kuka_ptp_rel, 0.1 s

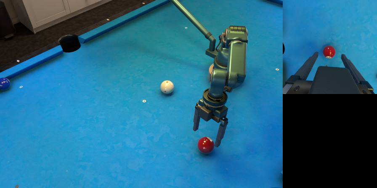R joints -35 50 53 -4 73 36, 359 184 84, 9 -1 -100, 0 -100 1, 80. Camera 850 514 815, -44 -59 -68, -75 65 -8

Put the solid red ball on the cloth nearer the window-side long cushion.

; hold
